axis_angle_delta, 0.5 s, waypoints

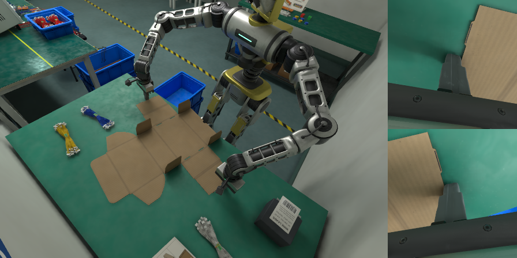R 463 -298 12, 0 -1 -100, -1 -100 1, 0. L 467 359 12, 0 0 -100, 0 -100 0, 0. Base. Camera 806 457 787, -44 -43 -79, -78 62 9

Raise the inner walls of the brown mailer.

right position: 0.1 1.2 -0.1; rotation: 0.92 0.20 0.34 0.3
left position: 0.1 -1.1 -0.1; rotation: -0.08 -0.08 -0.99 0.5
base: 0.0 0.0 0.0
